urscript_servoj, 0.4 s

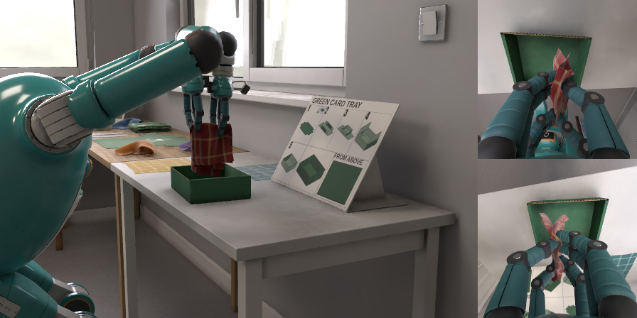R joints 146 53 -78 103 113 -96 -5, 458 -34 200, 7 -2 -100, 2 100 -1, 0, tips 0 -6 143, 12 6 145, -12 6 145. L joints 146 37 -85 73 -63 96 -23, 525 -35 185, -7 -1 -100, -3 -100 1, 0, tips 0 7 147, 12 -4 148, -12 -6 147. Torso joints 272. Base. Camera 9 -1485 365, 36 92 -17, 93 -37 -1
servoj([2.5459, 0.9249, -1.3542, 1.8036, 1.9707, -1.6728, -0.0893]) # right
rq_move(255) # right
set_thumb([0.000, -0.006, 0.143]) # right
set_index([0.012, 0.006, 0.145]) # right
set_middle([-0.012, 0.006, 0.145]) # right
servoj([2.5494, 0.6418, -1.4823, 1.2687, -1.0957, 1.6703, -0.4100]) # left
rq_move(255) # left
set_thumb([0.000, 0.007, 0.147]) # left
set_index([0.012, -0.004, 0.148]) # left
set_middle([-0.012, -0.006, 0.147]) # left
set_torso([0.272])
set_base([0.000, 0.000, 0.0000])

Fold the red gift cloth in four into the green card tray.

servoj([2.5182, 0.9106, -1.3781, 1.8365, 1.9319, -1.6605, -0.0647]) # right
set_thumb([0.000, 0.004, 0.138]) # right
set_index([0.012, -0.003, 0.141]) # right
set_middle([-0.012, -0.003, 0.141]) # right
servoj([2.5040, 0.6688, -1.4790, 1.3312, -1.1185, 1.5991, -0.3933]) # left
set_thumb([0.000, -0.013, 0.137]) # left
set_index([0.012, 0.012, 0.140]) # left
set_middle([-0.012, 0.008, 0.140]) # left
